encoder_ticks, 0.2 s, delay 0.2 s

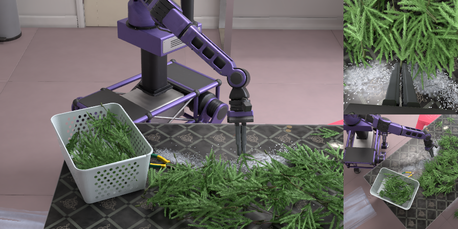R joints -56 83 48 54 93 -46 67, 246 725 73, 30 37 -88, 78 -63 0, 3. Torso joints 52. Camera 1463 1644 1118, -60 -61 -51, -72 70 0
1406,2993,2596,2666,3112,1521,2806,3,52

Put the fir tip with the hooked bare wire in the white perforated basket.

1425,2933,2621,2704,3140,1482,2788,0,52
